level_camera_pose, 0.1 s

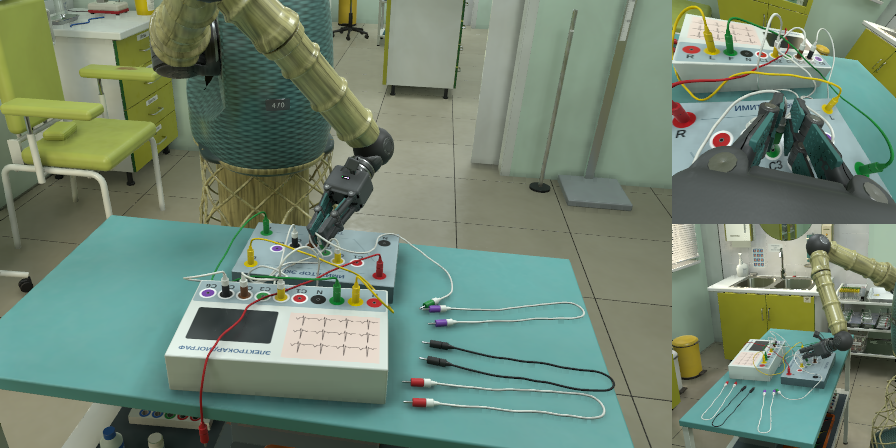R -19 563 999, -46 47 -75, -85 0 52, 12. Camera 664, 1 48 88, 100 -2 0
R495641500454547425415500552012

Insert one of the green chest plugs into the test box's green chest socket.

R495642500454547425415500552000
